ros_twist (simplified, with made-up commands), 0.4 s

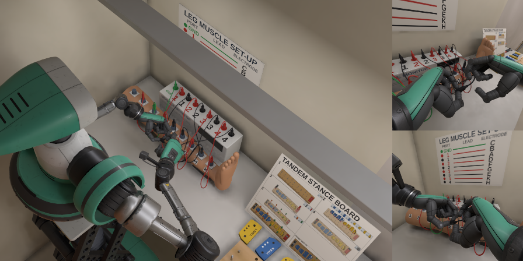R 370 -15 1018, 25 71 -65, 93 1 37, 11, tips 18 28 106, 17 65 108, 7 43 74, -10 40 66, -21 39 59. L 383 6 990, -24 -66 -71, -94 34 0, 1, tips 18 -34 106, 19 -56 108, 7 -45 62, -10 -42 56, -22 -42 51. Base. Camera -262 -717 2420, 44 38 -81, 71 -70 6

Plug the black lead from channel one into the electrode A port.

right_twist: {linear: {x: 0.000, y: 0.000, z: 0.000}, angular: {x: 0.00, y: 0.00, z: 0.00}}
right_gripper: {position: 0.011}
right_thumb: {thumb_x: 0.000, thumb_y: 0.000, thumb_z: 0.000}
right_index: {index_x: 0.000, index_y: 0.000, index_z: 0.000}
right_middle: {middle_x: 0.000, middle_y: 0.000, middle_z: 0.000}
right_ring: {ring_x: 0.000, ring_y: 0.000, ring_z: 0.000}
right_little: {little_x: 0.000, little_y: 0.000, little_z: 0.000}
left_twist: {linear: {x: 0.000, y: 0.000, z: 0.000}, angular: {x: 0.00, y: 0.00, z: 0.00}}
left_gripper: {position: 0.000}
left_thumb: {thumb_x: 0.000, thumb_y: 0.000, thumb_z: 0.000}
left_index: {index_x: 0.000, index_y: 0.000, index_z: 0.000}
left_middle: {middle_x: 0.000, middle_y: 0.000, middle_z: 0.000}
left_ring: {ring_x: 0.000, ring_y: 0.000, ring_z: 0.000}
left_little: {little_x: 0.000, little_y: 0.000, little_z: 0.000}
cmd_vel: {linear: {x: 0.001, y: 0.083}, angular: {z: 0.000}}
